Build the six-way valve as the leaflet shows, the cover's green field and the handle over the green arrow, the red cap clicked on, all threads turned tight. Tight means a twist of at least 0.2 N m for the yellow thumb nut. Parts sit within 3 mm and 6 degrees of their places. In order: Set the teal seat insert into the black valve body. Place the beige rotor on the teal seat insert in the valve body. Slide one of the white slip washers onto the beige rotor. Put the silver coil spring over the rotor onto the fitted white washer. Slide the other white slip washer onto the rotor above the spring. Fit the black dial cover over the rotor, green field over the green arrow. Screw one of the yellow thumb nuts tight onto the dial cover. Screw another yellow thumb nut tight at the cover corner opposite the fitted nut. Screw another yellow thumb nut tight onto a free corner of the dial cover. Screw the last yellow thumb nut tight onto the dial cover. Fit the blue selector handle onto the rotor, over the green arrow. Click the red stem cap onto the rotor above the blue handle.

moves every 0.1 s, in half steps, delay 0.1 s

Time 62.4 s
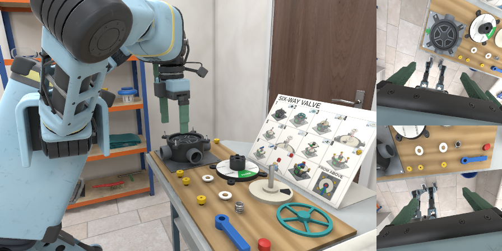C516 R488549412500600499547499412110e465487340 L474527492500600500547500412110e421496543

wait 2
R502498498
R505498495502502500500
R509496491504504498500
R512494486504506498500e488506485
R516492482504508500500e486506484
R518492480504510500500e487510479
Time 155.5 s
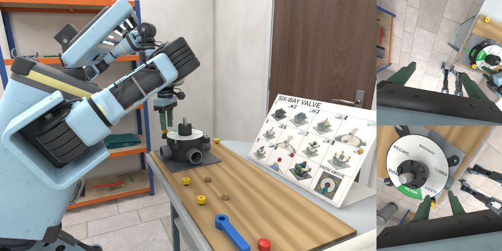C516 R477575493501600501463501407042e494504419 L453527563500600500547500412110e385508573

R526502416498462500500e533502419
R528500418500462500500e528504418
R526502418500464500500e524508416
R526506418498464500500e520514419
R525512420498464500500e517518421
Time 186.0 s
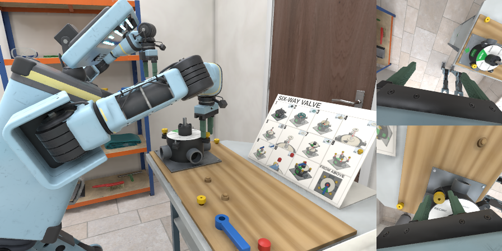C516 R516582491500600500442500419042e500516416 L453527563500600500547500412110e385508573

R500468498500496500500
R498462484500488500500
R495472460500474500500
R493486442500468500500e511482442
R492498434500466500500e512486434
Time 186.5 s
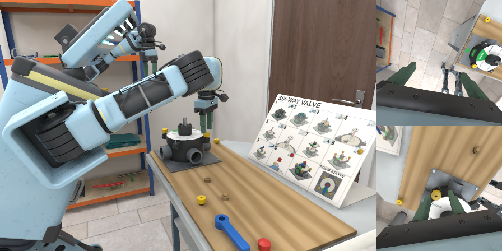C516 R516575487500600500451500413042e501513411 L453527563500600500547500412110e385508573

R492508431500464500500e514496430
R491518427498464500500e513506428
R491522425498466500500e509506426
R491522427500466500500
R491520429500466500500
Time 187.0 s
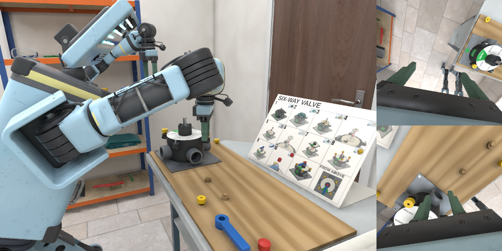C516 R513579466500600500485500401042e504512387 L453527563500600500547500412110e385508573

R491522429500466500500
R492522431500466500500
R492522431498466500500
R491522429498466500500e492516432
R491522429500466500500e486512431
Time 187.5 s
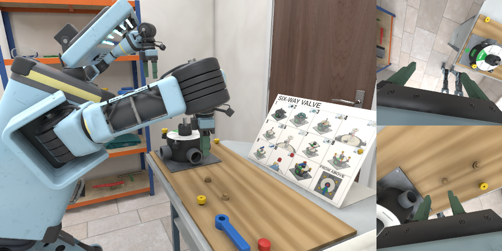C516 R511585446500600500518500402042e504518368 L453527563500600500547500412110e385508573

R491520429500466500500e484518431
R492520431500466500500
R492522431500466500500
R491524429498466498500
R491524429498466498500
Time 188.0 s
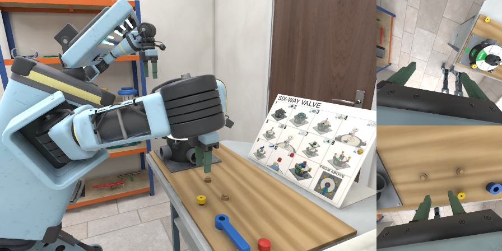C516 R508591427500600500549500413042e498525348 L453527563500600500547500412110e385508573

R491526429500464500500
R493532438500466500500
R495538458500468500500
R498530480498476500500
R499514494
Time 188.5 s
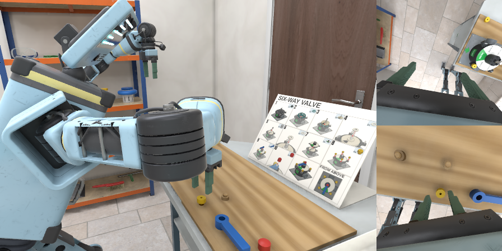C516 R506599411500600500574500433042e491533336 L453527562500600500547500412110e385508573

R500502500500498500500
hold
hold
R500510500e500492500
R500520500e502498504
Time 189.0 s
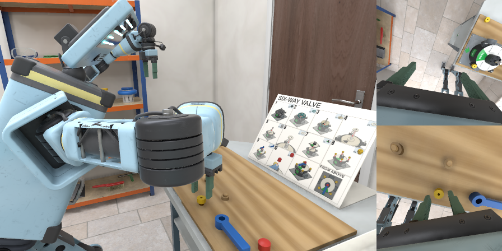C516 R506600411500600500576500435042e491533336 L453527563500600500547500412110e385508573

R500524502
R498524502
R498514500
hold
R500500500
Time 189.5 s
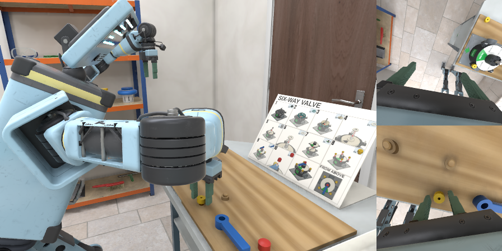C516 R506605411500600500576500435042e492534336 L453527563500600500547500412110e385508573

hold
R500500500500500500460
R500500500500500500460
R500500500500500500460
hold
R500496500
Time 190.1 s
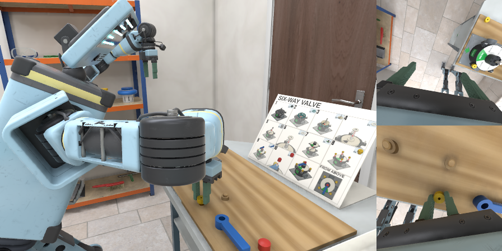C516 R506605411500600500576500435025e492534336 L453527563500600500547500412110e385508573

R500474500500498500500
R498452504500494500500
R494448519500480500500
R488450538500468500500
R483458556500464500500e526460549
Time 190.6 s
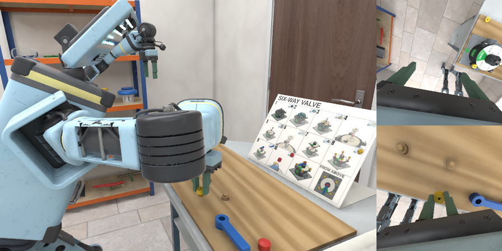C516 R505596414500600500582500443024e493530339 L453527562500600500547500412110e385508573

R478464571500462500500
R477468575500462500500
R477470573500462500500
R477470573500462500500
R476472571500464500500e517466576
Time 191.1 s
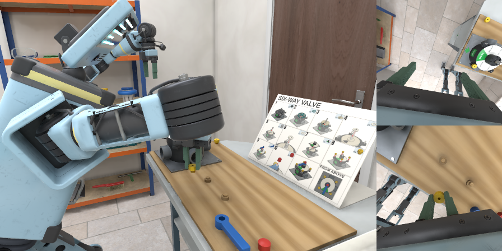C516 R499586433500600500597500476024e501520359 L453527563500600500547500412110e385508573

R476472571502464500500
R477470573502462500500
R477470573500462500500
R478470571500462500500
R477470575502462500500e499480575
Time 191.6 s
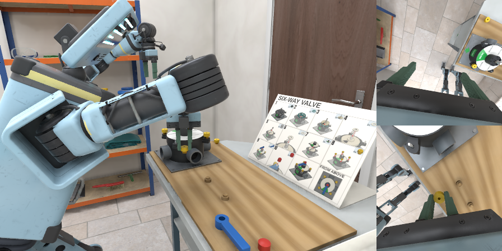C516 R493578453500600500599500512024e504514379 L453527563500600500547500412110e385508573

R475472578502464500500e495480577
R477480575500464500500e495490577
R478490569500462500500e495500573
R483508556502464500500e497508557
R487520544502468500500
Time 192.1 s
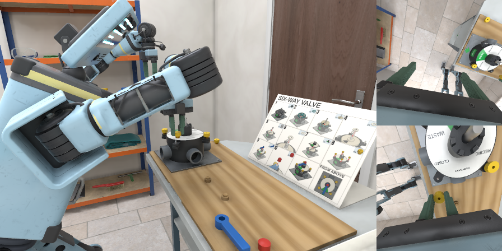C516 R486573473500600500589500546024e503512399 L453527563500600500547500412110e385508573

R493516523500480500500
R497506506
R500500500
hold
hold
R502508500
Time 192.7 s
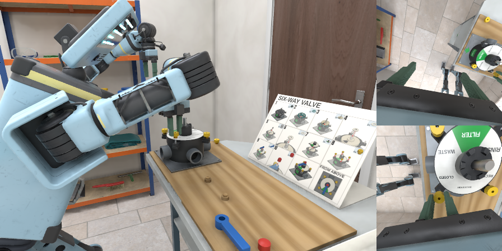C516 R485576478500600500583500556024e503513403 L453527563500600500547500412110e385508573

R504516500
R502518500
R500516500
R500518500
R500524500500508500500
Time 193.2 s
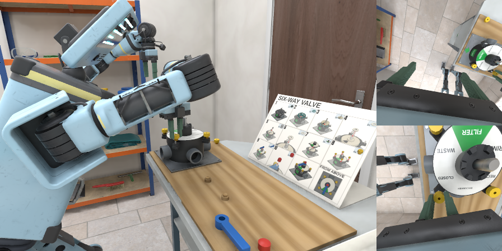C516 R486578478500600500583500556024e504515403 L453527562500600500547500412110e385508573

R500526500500544500500
R500524500498582502500e495488505
R498520502498602502500e491482509
R500520504498608500500e493486507
R502520504500606500500e493486505
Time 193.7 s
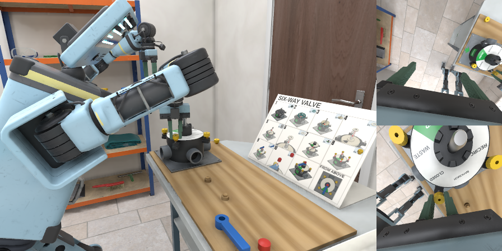C516 R485579477500600500599500487024e502511403 L453527562501600500547500412110e385508573

R503520506500606502500e491482505
R505520505500608500500e489482509
R507520505500608500500e489482507
R509520505500606500500e487480508
R508520503500606500500e485478510
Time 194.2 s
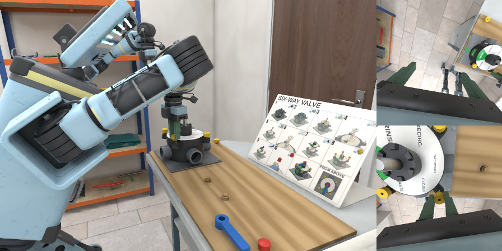C516 R484579478499600500553501415024e499505404 L452527562501600500547500412110e385508573

R508520501498608500500e485478510
R504504500498608500500e481472508
R504500498500608498500
R504500498500606498500e477468509
R504500498498606500500
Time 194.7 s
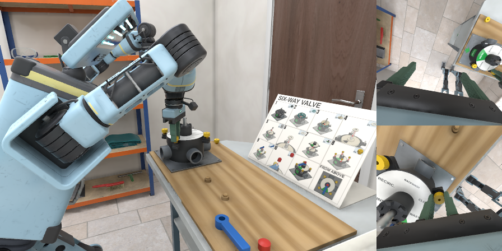C516 R485581478500600501456501410024e495499406 L453527563500600500547500412110e385508573

R504502498498600500500e473468513
R504502498498562498500
R504500498498522498500
hold
hold
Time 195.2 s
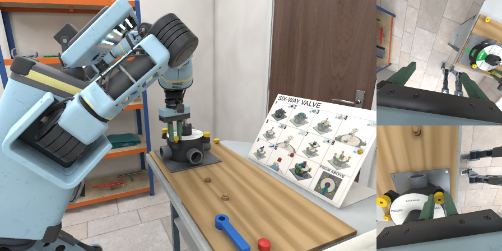C516 R485581478500600500415500448024e490493408 L453527563500600500547500412110e385508573

R504502498500500498511
hold
R502500498
R500498500498500500500
R500500500498492500500
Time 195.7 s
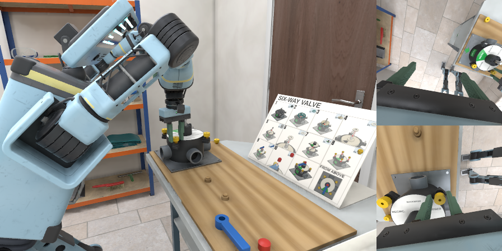C516 R486581478500600500415500448035e490493408 L453527563500600500547500412110e385508573

R500502500500456500500e531538488
R500500500500416500500e550564480
R502500498500398500500
R502500500502394500500
R498500500502394500500e517528494
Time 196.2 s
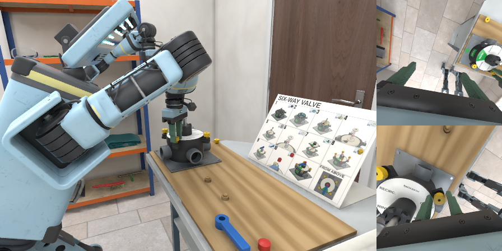C516 R486581478500600500462500408035e497503405 L453527562500600500547500412110e385508573

R498500500500394498500
R500500500500394498500
R502502500500394500500e510524501
R500500500500394500500
R498500500500394500500
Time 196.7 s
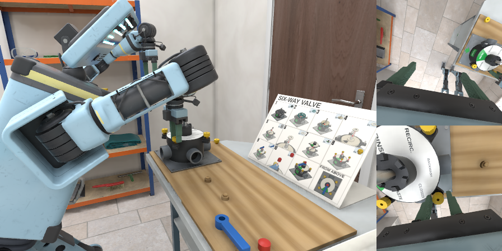C516 R486581478500600500566500425035e502511404 L453527563500600500547500412110e385508573

R500500500500394498500e508518499
R502500500502394498500
R500500500500394500500
R500502500500394500500e506518501
R500500502500394500500
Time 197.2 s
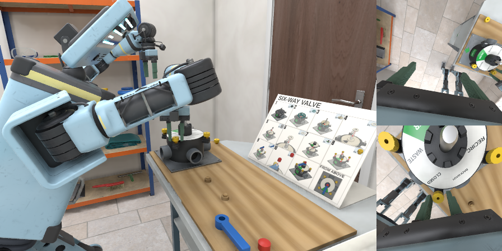C516 R486581478500600500599500516035e505517403 L453527563500600500547500412110e385508573

R500500500500394498500
R500500500502394498500e506520499
R498500500502394500500
R500500500500394500500e504514500
R500500500500394500500
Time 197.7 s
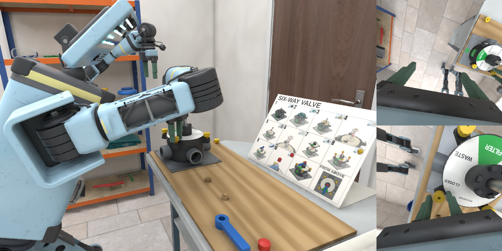C516 R486581478500600500539500592035e506523403 L453527563500600500547500412110e385508573

R500500500500394498500e502510502
R500502500500394498500
R500500500500394500500
R500500500500394500500e504516500
R500500500502394500500
